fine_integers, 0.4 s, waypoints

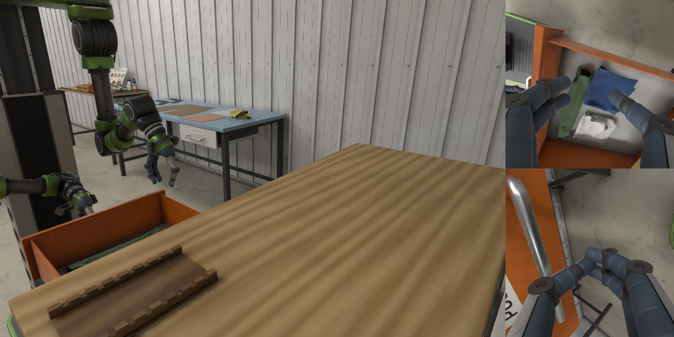R 262 43 715, 67 0 -75, -75 0 -67, 0, tips 0 -1 144, 12 4 145, -12 3 146. L 442 216 903, 0 0 -100, 98 22 -1, 44, tips 0 31 145, 12 -30 147, -12 -30 146. Base. Camera 1297 -278 1279, -64 69 -34, 73 68 -1
26214,4278,71541,-17981,17932,-6839,0,0,-149,14365,1152,372,14503,-1151,266,14571,44175,21560,90336,-19650,-24493,91,4424,0,3104,14539,1151,-3042,14668,-1151,-3019,14647,0,0,0

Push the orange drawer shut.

26318,4348,71196,-17952,17896,-6900,0,0,-365,14373,1152,626,14592,-1151,311,14511,44182,21558,90334,-19651,-24494,91,4418,0,3154,14506,1152,-3031,14675,-1151,-3029,14640,6,-6,0
